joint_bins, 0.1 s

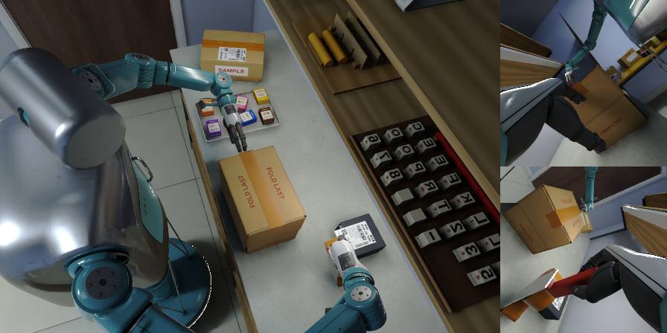R joints 76 55 -75 73 124 -56 -95, 576 -284 267, 44 13 -89, -1 99 14, 17, tips 15 30 124, 20 61 126, 4 62 126. L joints 40 48 -54 67 144 -70 -107, 437 208 138, 4 -64 -77, -4 77 -64, 87, tips 15 5 125, 21 -94 127, 4 -99 126. Torso joints 416. Base. Camera 229 -423 1161, 19 45 -87, 95 -32 4

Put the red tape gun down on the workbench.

125 134 128 138 127 132 130 4 128 128 128 128 128 128 128 128 128 128 128 128 127 128 128 128 231 128 128 128 128 128 128 128 128 128 128 128 128 128
